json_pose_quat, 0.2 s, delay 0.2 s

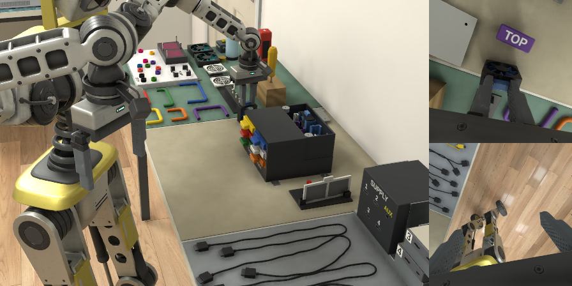R 290 -349 413, 0 0 -100, -29 -96 0, 110. L 261 611 72, -1 0 -100, -74 -67 0, 22. Base. Camera 691 -1079 931, -26 82 -50, 95 31 1
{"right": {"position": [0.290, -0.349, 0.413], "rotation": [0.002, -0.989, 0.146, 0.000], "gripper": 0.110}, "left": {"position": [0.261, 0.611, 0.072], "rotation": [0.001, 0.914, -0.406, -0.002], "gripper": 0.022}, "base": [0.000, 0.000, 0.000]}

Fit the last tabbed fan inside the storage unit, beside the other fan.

{"left": {"position": [0.272, 0.603, 0.122], "rotation": [0.000, 0.896, -0.443, -0.003], "gripper": 0.011}}
